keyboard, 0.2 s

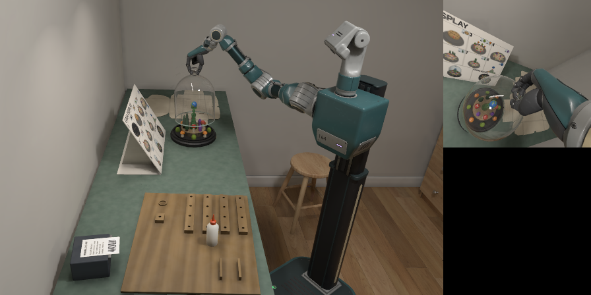R -95 611 1834, 0 100 1, -95 0 32, 12, tips 15 33 124, 23 61 125, 5 59 125, -10 43 56, -22 42 51. Base. Camera 965, 3 49 87, 100 -6 0

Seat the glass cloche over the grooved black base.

> x12
